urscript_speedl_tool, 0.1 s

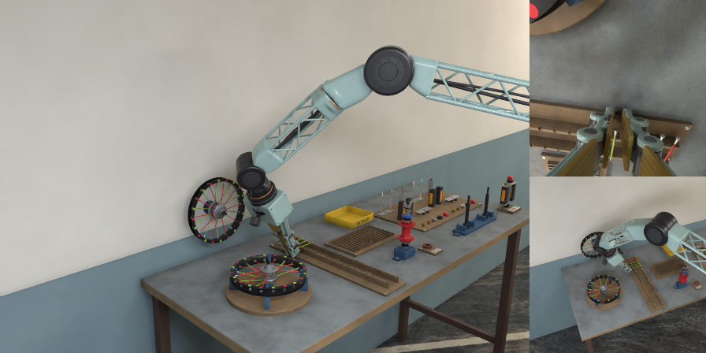R 82 700 1580, 37 87 34, -68 0 74, 10. Base. Camera 733, 0 28 96, 100 0 0

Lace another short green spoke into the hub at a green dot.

speedl(in_tool([0.000, 0.000, 0.000, 0.00, 0.00, 0.00]), a=5)
rq_move(255)
set_base([0.000, 0.000, 0.00])
